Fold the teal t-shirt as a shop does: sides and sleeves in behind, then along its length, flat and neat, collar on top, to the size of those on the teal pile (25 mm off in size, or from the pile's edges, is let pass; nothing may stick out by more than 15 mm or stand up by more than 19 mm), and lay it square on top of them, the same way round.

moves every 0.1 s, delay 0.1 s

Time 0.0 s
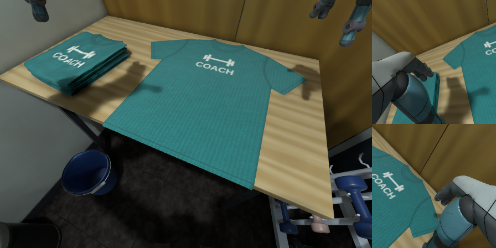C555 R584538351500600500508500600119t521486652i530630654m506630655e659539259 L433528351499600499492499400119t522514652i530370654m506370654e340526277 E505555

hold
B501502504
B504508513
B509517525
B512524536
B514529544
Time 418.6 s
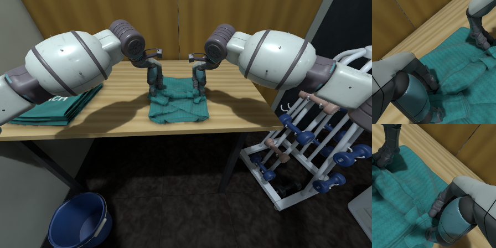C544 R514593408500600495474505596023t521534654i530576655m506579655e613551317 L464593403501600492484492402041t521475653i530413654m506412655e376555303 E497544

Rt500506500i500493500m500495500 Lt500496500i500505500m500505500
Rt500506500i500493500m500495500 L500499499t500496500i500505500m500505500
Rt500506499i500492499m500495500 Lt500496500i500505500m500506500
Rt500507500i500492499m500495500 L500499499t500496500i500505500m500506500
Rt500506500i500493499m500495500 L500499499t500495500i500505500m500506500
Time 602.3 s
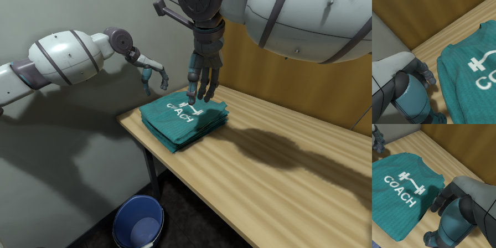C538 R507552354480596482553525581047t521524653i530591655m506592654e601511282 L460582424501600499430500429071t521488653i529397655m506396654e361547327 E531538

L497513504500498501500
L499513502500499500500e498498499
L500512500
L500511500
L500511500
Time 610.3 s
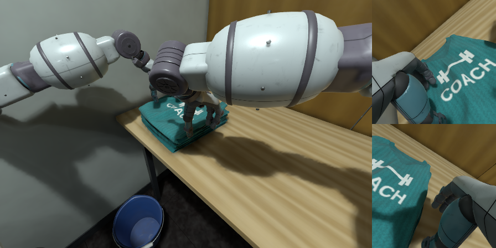C538 R511582352499600499580501560071t521512653i530604655m506604654e592512288 L475582404500600501415500448072t521488653i530396655m506396654e361547327 E531538

R500512500500500499500 L500510500
R500511500 L500511500
R500510499 L500511500
R500509500 L500510500
R500507500 L500507500
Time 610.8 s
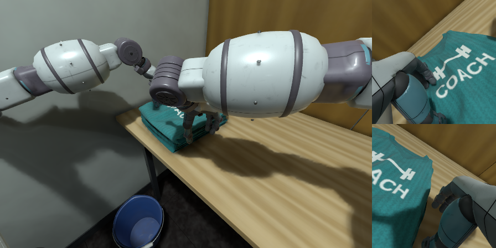C538 R511588352500600499580500560071t521512653i530604655m506604654e591515289 L475588404500600500414500448072t521488653i530396655m506396654e360548327 E531538

Re500499500 L500504500
R500501500 Le500498500
Lm500499501
hold
hold
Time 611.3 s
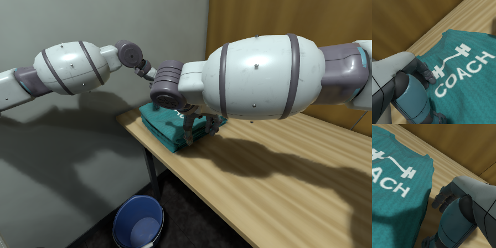C538 R511590352500600499580500560071t521512653i530604655m506604654e591515289 L475589404500600501414500448072t521488653i530396655m506396655e360547327 E531538

hold
R501499500
R501498499 Lm499500500
hold
R500500500
Lm500500499
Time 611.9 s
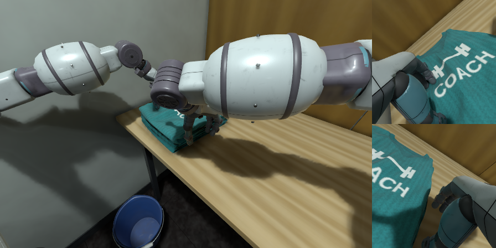C538 R511589352500600499580500560071t521512653i530604655m506604654e591515289 L475589404500600501414500448072t521488653i530396655m505396654e360547327 E531538

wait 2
R499500501 Lm500499500
R498500502 L500500501t500499500
R498500503 L499501502
R497500503
R496500504 L499500501499500500500m501500501
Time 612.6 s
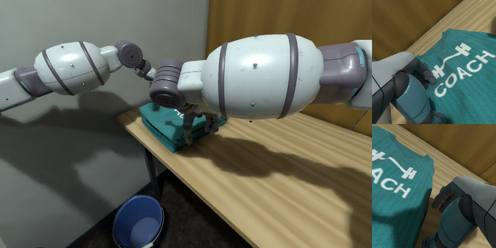C538 R510589353500600499580500560071t521512653i530604655m506604654e590515289 L475589405500600501414500448072t521488653i530396655m505396654e360547327 E531538

R496501504501500500500 L498500502
R496501505
R496500505 L499501502
R496500505 L498500502
R496500505 L498500502t500500499
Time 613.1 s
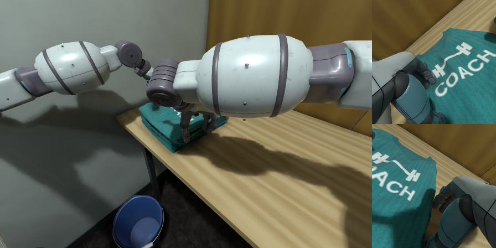C538 R508589356500600500580500559071t521512653i530604655m506604654e588516291 L474589406500600500414500448072t521488653i530396655m506396655e360548327 E531538

R496501504 L498501502m499500500
R496501504 L499501502500499500500
R496500504 L499501502t500501500
R497500504 L499500502
R497501503 L498500502
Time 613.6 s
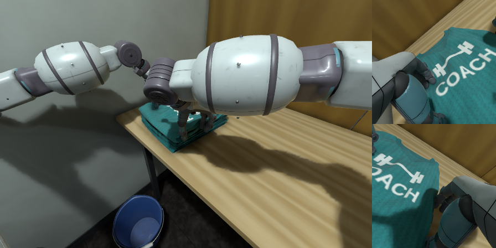C538 R506589358500600500580500560071t521512653i530604655m506604654e585516292 L473589407500600500415500448072t522488653i530396655m506396655e360548327 E531538

R498501503
Ri500501500 L499501501t499501501
Rt501499500
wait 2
R500500499
R501500498 L500501501500499500500t500499500m500500499
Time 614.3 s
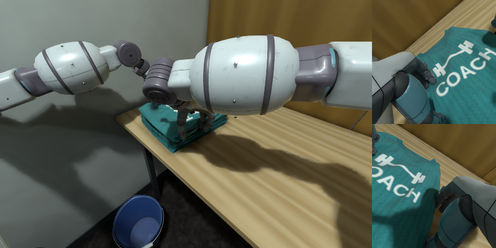C538 R505589359500600500580500560072t521512653i530604655m506604654e585516293 L473589407500600500415500448073t521489654i530396655m506396655e360548327 E531538

R503500497 L500501501500498500500
R504500496 L500501501500498500500
R504499496 L499500501500498500500
R504499496e504495497 L499500502500498500500
R504500496 L499501502500498500500m500500501
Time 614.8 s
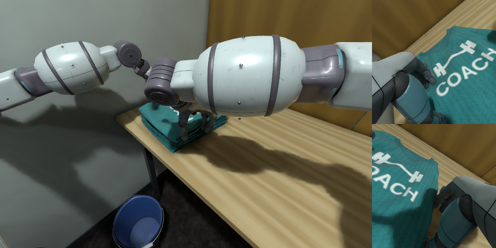C538 R507589357500600500580500560072t522512653i530604655m506604654e587516291 L473589407500600500417500445072t521488654i530396655m506396654e360548327 E531538

R503500496 L500501501500498500500
R503499496 L500501501500498500500
R503499497 Lt499500499
hold
hold
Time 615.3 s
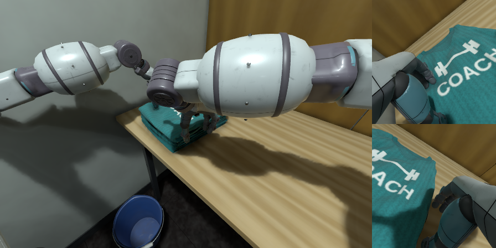C538 R509589355500600500580500560072t522512653i530604655m506604654e589515290 L473589408500600500418500442072t521488653i530396655m506396655e360548327 E531538

hold
R501497499 L500497500
R502494497 L500493500500499500500
R503491497 L500490500t500500501
R503490496 L500488500
R503488497499499500500 L500487500
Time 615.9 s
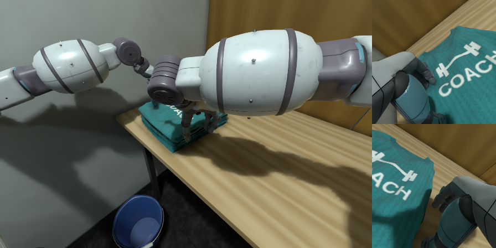C538 R510586354500600500580500560072t522512653i530604655m506604654e590513289 L473586408500600500419500442072t521489653i530396655m506396655e360547327 E531538

R502486498 L499486500500501501500
R501484498499498501500 L498486501499502502500
R500483499499497502500e505489494 L497485501
R501482500498496502500 L496484501499501501500
R500480499498496502500 L495483500499502502500
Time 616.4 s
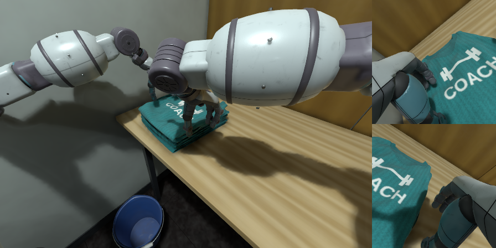C538 R510578353498600499578502563072t522512653i530604655m506604654e593508286 L472578408498600499418498443072t521488654i530396655m506396655e362546328 E531538

R500481499498495503500 L495483501498503503500
R500482500498495503500 L494483502497503503500
R500482501498495504500 L493484503496502503500
R500483500498494504500 L492484503496502503500e509494508
R500483500497494504500 L490484504497502504500
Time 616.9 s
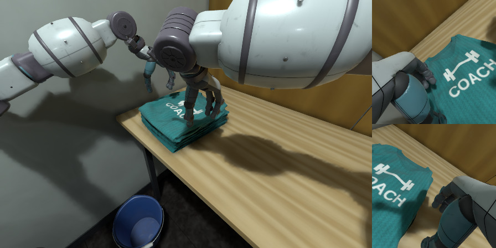C538 R510567352493600494571509570072t522512653i530604655m506604654e597506283 L468569409494600494415491447072t521488654i530396655m506396655e365544332 E531538

R499483500497495504500 L489484504497502504500
R498484501498495504500 L489485504497503503500
R498485502498495504500e505496495 L488485505497503503500
R498486502498495504500 L487486506497502503500
R498487501498495504500 L487487506497502503500
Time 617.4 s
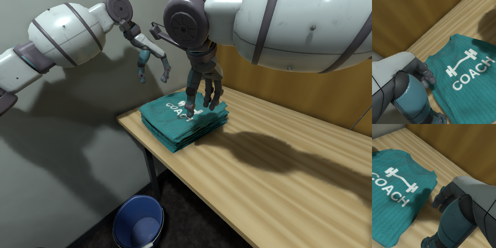C538 R509558352486598489563517576072t522512653i530604655m506604654e600504281 L462560411487599489414483452072t521488654i530396655m506396655e369542335 E531538

R499488501498496503500 L488488505497502503500e506493505
R499489501498496503500 L489489505498502503500
R498491501498496503500 L489490504498501503500
R498493501499497503500 L490492504498501502500
R498494501499498502500 L491493504498501502500
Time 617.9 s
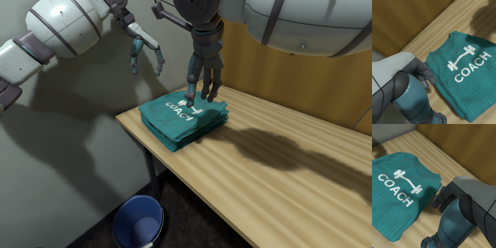C538 R508552353482597484555523580072t522512653i530604655m506604654e601505280 L455554413482597484413477456072t521488654i530396655m506396655e372540337 E531538

R499495501499498501500 L493495503
R499497501 L496497502
hold
hold
hold
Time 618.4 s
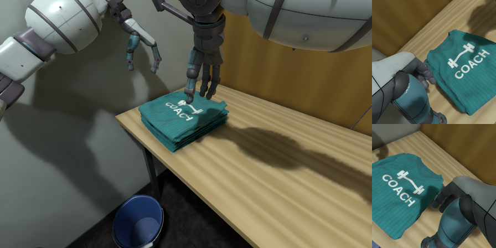C538 R507550353481597483553525581072t522512653i530604655m506604654e601505280 L452552414481597483413475457072t521488654i530396655m506396655e373539338 E531538

hold
hold
R499501501
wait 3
R497503502 L501503498
R495505503501501499500 L503505496501499499500
R494506505501502498500 L504508494502498498500
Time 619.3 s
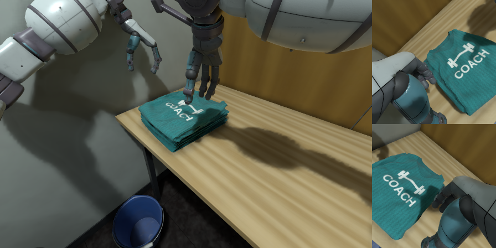C538 R506551353481597483554524581072t522512653i530604655m506604654e600505281 L453553413481597484413476456072t521488654i530396655m506396655e372539337 E531538

R494507505502502498500 L504508492502498498500
R493509505502502498500e490498506 L505508492502498498500
R492510506502503497500e488497507 L506510492502498498500
R492510507502503497500e487496507 L506512491502497497500
R491512507502503497500e487500508 L505513491503496497500
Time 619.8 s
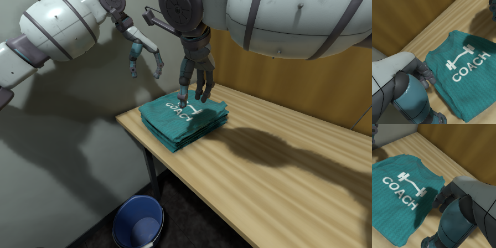C538 R502557357485598487559519579072t522512653i530604655m506604654e594505284 L456558409486598487415481451072t521488654i530396655m506396655e366541332 E531538

R491513506503503496500e486502509 L506514491503496497500
R492515506503504496500e486500508 L506514491503497497500
R492515506503504496500 L505515491503497497500
R493515506503504496500 L504515492503496496500
R493516504503504496500 L504516493504496496500
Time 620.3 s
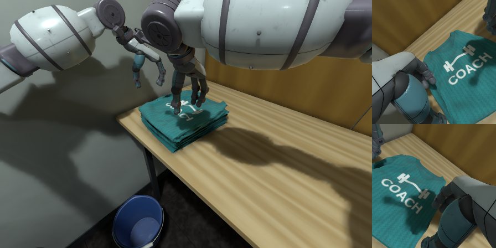C538 R498564361491599493565511575072t522512653i530604655m506604654e586505289 L459566405492599492418489444072t521488654i530396655m506396655e359542326 E531538

R494517504503504496500 L504517494504496496500
R494517504503503496500 L504517495503496496500
R495516504503503497500 L503517496503497497500
R496517502502503497500 L502518497502497498500
R497517502502503498500e492505505 L501517498502497498500
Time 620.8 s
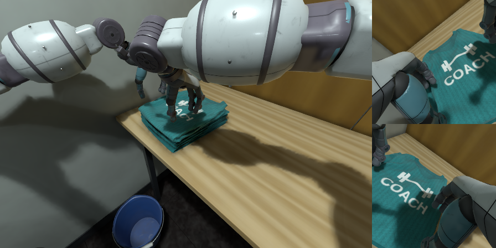C538 R496574363498600498570503571072t522512653i530604655m506604654e580508293 L461576402497600498421497439072t521488654i530396655m506396655e353542320 E531538

R498517502502502498500e494505504 L501517498502498498500
R499516501e496505503 L501516499501499498500
R499515500500501499500 L500515500
R500514500 L500514500
R500512500 L500512500
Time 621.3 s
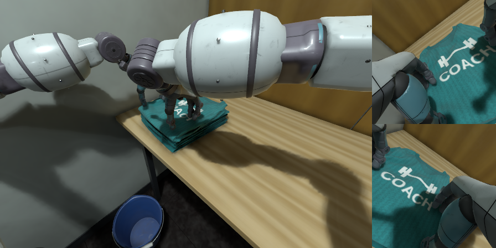C538 R495582363500600500572500569072t522512653i530604655m506604654e577511294 L462584402500600500422500437072t521488654i530396655m506396655e351542317 E531538

R500511499e503516502 L500511500e499500499
R500509500e504520503 L500509500e499498499
R500508500e503518502 L500507500e499499499
R500504500 L500505500
hold
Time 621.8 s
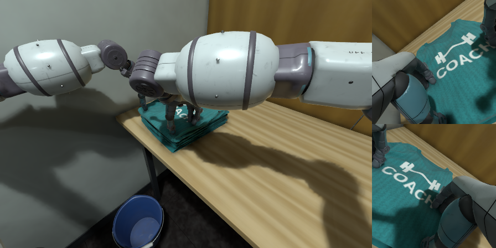C538 R495587363500600500572500569072t522512653i530604655m506604654e578519296 L462589402500600499422499437072t521488654i530396655m506396655e351542317 E531538

R500500500t499500500
hold
Rm500500501 Lt501500499
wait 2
R501500500
Rt500501500
Lm500500499
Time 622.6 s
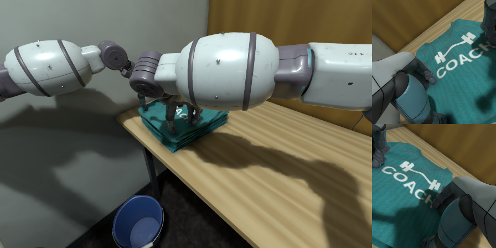C538 R495586363500600500572500569072t521511653i530604655m506604655e579519296 L462589402500600500422500437072t522488653i530396655m506396655e351542317 E531538

R500501500
Lt500500501
Rt499500500m500500499
R500502500 L500502500t500499501m500500501
R500503500 L500503500
R500504500m500501500 L500504500
R500504500
Ri500499500 L500504501
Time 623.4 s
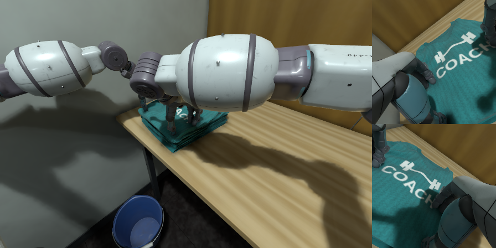C538 R495587363500600500572500569072t521512653i530605655m506604654e579520296 L462589402500600500422500437072t522488654i530396655m506396654e351542317 E531538

R500503501 Lt500500499i499500500
R500504501m500500501 L500504500
L500505500
R501504500 Li500501500
R501505500 L500505501
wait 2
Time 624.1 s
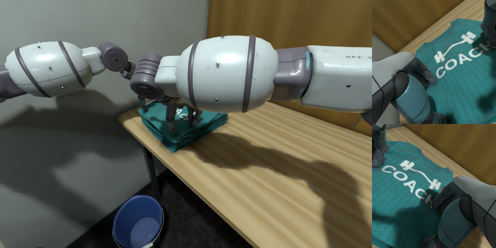C538 R495588364500600500572500569072t521512653i530604655m506604654e579520296 L462590402500600500422500437072t521489653i530396655m506396654e351542317 E531538

R500505501 L500506500
Ri499499500 Lt500499501
hold
Rm500501500
Rt501500500
Rt501500500
Rt500501500m500501501
R500506500t500501500i500499500 L500505501
Rt500501500
R501505501t500500501 L500506501
Rt500499500
Ri501499500
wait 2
Rt500501500 Lt500499499
Rm500502500 Li501501500
R500506501i499500500 Lm501500501
hold
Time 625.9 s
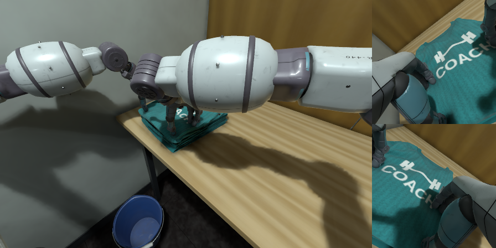C538 R495588364500600500572500569072t521512653i530604655m506604654e579520296 L462590402500600500422500437072t521489653i531396655m506396655e351542318 E531538

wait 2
Lt500499501i499500500m500499500
hold
R500505500t500501500
Ri501500500
R501504501t500502500i500498500m500499500 Lt500498500i500502500m500501500
R501500501t500505500i500494500m500495500 L500502500500500500500t500495500i500505500m500505500
R500496501t500509500i500491500m500491500 L500497500t500492500i500509500m500508500
R500491501t500505500i500495500m500490500 L500491501t500489500i500505500m500510500
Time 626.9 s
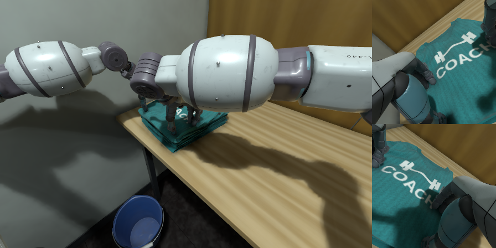C538 R495587363500600500572500569063t522516653i530599655m506600654e579519296 L462589402500600500423500437064t521485653i530401655m506400654e351542317 E531538

R500486500t500504500i500495500m500495500 L500486501t500496500i500505500m500505500
R502483501t500503500i500496500m500496500 L501484501t500497500i500504500m500503500
R504483503t500503500e502489497 L504484502t500501500i500501500m499500500
R509485508500499500500t500499500i500499500m499500500e505490496 L509485507t500495500i500502500m500502500
R513488512t500506500i500495500m500498500e508492495 L514487512500501500500t500498500m500501500
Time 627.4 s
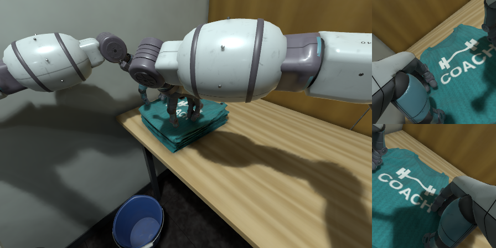C538 R497578365500600500572500569052t522521653i530594655m506593654e580515295 L464581404500600500423500437053t522479654i530406655m506406654e353542320 E531538

R517494515500499500500t500501500i500499500m500500501 L517493514t500498500i500502500
R518497516500499500500t500502500i500499500m500499500 L517497515500501500500
R519501516500499500500i500502500m500501500 L517501514
R519500517500498500500 L517501515500501500500
R519500517e508499496 L517500516500501500500
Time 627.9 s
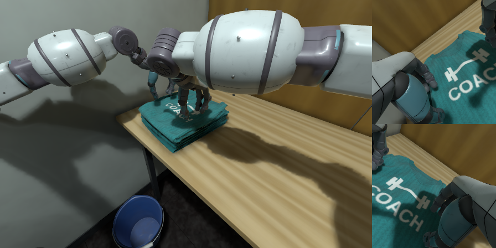C538 R507577374500600499570500571049t522523653i530593655m506593654e585515292 L473579411500600499421500438049t522477654i530407655m506407654e363546329 E531538

R520501517 L518500516500501500500
R519501517501499500500 L517500515501501500500
R518501516 L516500514501501500500
R516500514 L515500513e516501512
R514501512500499500500 L514501512500501500500e514500510
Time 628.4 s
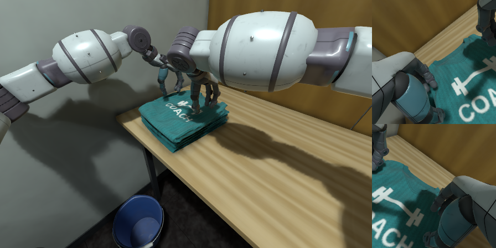C538 R517577383500600500569500572050t522523653i530593655m506593654e588516291 L482579419500600499420500440049t522477654i530407655m506407654e373548337 E531538

R511505510 L512504510
R510508509501499500500 L510507508501501500500
R507509507 L508509507
R506507505500499500500 L506508506500501500500
R503504503
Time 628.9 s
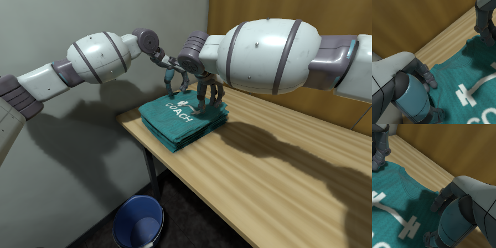C538 R522580387500600500568500574050t522523653i530593655m506593655e590519290 L487582424500600499419499441049t522477654i530407655m506407654e378550341 E531538

R501501501
hold
hold
hold
hold
R500502500e501499499 L501503500
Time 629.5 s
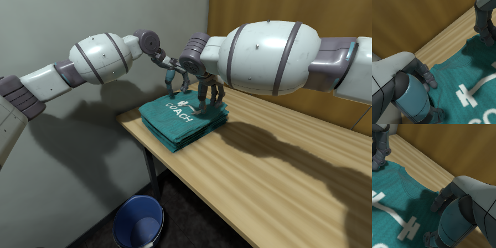C538 R522581387500600500568500574050t522523653i530593655m506593655e590519290 L487583424500600499419500442049t522477654i530407655m506407654e379550341 E531538

R499505500e499498500 L501505500
R499507500 L501507499
R499508500 L501508499
R500509500501500501500 L502509499501500500500
R500509501 L502508499
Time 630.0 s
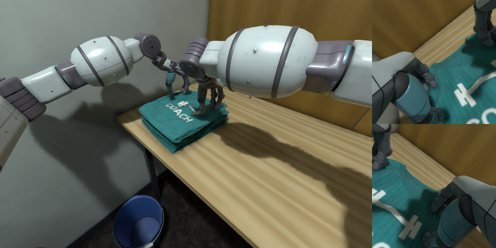C538 R522584387500600500567500574050t522523653i530593655m506593654e590521291 L488586424500600500419500442049t522477654i530407655m506407654e378552340 E531538

R500508500500500500500 L501507499
R499505500 L501506499
R500503500
L500502500
hold
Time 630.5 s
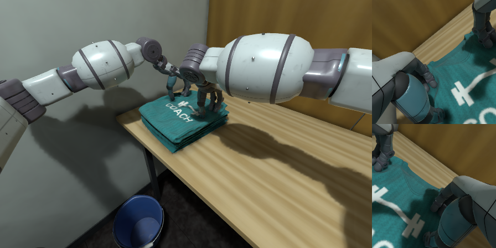C538 R522587387500600500567500574049t522523653i530593655m506593654e590522291 L488589423500600500419500442049t522477654i530407655m506407654e378552340 E531538

hold
Li500499500
Rt499499500
R500501500 L500502500t499500499
R500503500 L500503500
L500503500
R500503501 L500504500
R500504501
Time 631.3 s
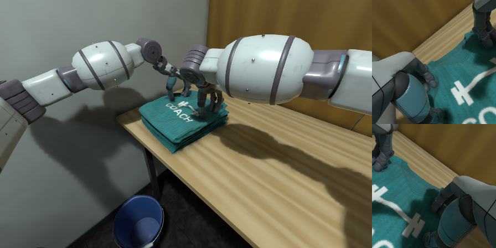C538 R522587388500600500567500574050t521523653i530593655m506593654e590523291 L488590424500600501419500442050t521477653i530407655m506407654e378553340 E531538

L500504501m500500501
R500504500 Lt500500501
L500505501i501500500
R500505500
L500505500
hold
R500505501 L500506501499501500500
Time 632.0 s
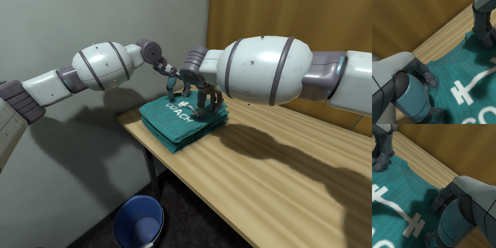C538 R522588388500600501568500574049t521523653i530593655m506593654e590523291 L488590424500600501419501441049t521477653i530407654m506407655e378553340 E531538

R500506501t500499501m500500501
hold
Li500500501
hold
Li499500500m500500499
Rm499500500
hold
Lm500500501
Rt499499500m500501500 L500506501
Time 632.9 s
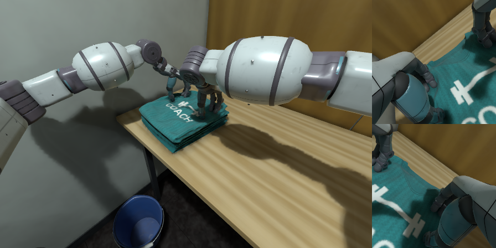C538 R522588388500600501568500574049t521523653i530593654m505593655e590523292 L488590424501600501418501442049t522477653i530407655m506407654e378553340 E531538

R500505500
Rt500498499 Li501500500
R500506501 Lt499500499
hold
hold
R500506500m501501500
Ri501500501
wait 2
R500506501t499499501 Lt499500501
R500505501 L500505501
R500501501m499500500 L500501501
R500496501i500500499 L500497501499500501500
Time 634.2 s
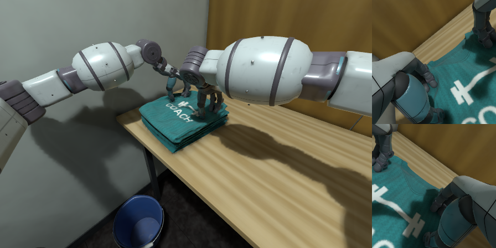C538 R522588388500600501568499574049t521523653i530593655m506593654e590523291 L488590424501600501419501442050t521477653i530407655m506407654e378553340 E531538

R500491501 L501492500
R500486500499500500500i499500499 L500487500499500501500m501500500
R500482499498499501500 L499482499499501501500
R499480499498498502500t500501499 L498480499499502501500t501500500
R498479497499498502500e502489497 L497479499499502502500m499500500
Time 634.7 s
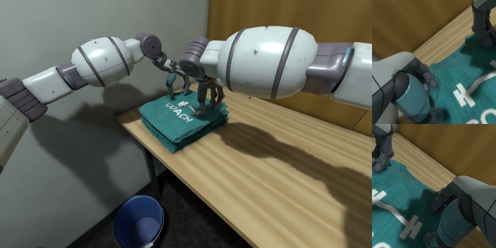C538 R522581387499600498567502574050t521522654i530592654m505593654e590520290 L488584423499600499418499443050t521477654i530407655m507407655e380551341 E531538

R497480495498498502500e502489497 L495479498498502502500
R497481493498498502500e504491496 L493480497497502503500
R497482492498498503500e505492496 L491482497497502503500e502491502
R497481491497498503500 L490481498497503503500
R496481489497498503500 L488481497497503503500
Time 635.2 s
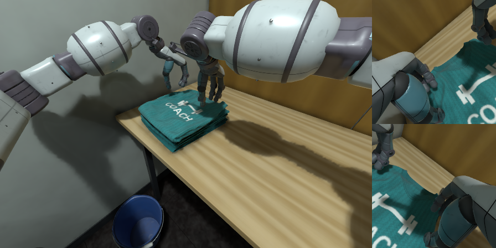C538 R520569383495600495564507577049t521523653i529592654m505593654e592514288 L484572422495600495416493446050t521477654i530407655m505407655e381546342 E531538

R494483486497497504500 L486483496497502503500
R493483485497497504500 L483483496497502503500
R493484483498498503500 L482484496497502503500
R493485481498498503500e505492495 L481484496497502503500
R492486480497498503500e505493495 L479486496497502503500
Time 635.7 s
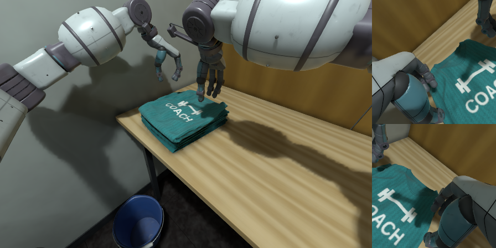C538 R516560375489599491559514579049t521523653i529592654m505593654e596511285 L475563419489599490414486451050t521477654i530407655m505407655e380543342 E531538

R492488479497498503500e507495494 L478487496497502503500
R491490479497498503500e505497496 L478490496497502503500
R492491479497498503500e506497495 L478491496497502503500
R492493480497498503500 L478493496497502503500
R492493480498499503500 L479494496
